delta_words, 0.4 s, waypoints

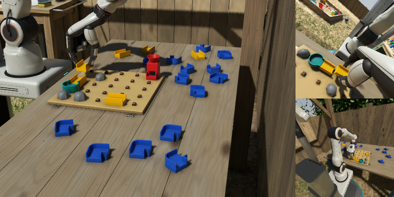R -249 467 1363, 1 100 -1, -97 1 25, 20, tips 22 38 176, 22 94 178, 9 64 89, -15 61 80, -31 59 72. Base. Camera 545, 0 42 91, 100 1 0

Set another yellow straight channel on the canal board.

R down 21 near 1 close 15t501511498i502489498m500499500r500501500l501500501 B500500500
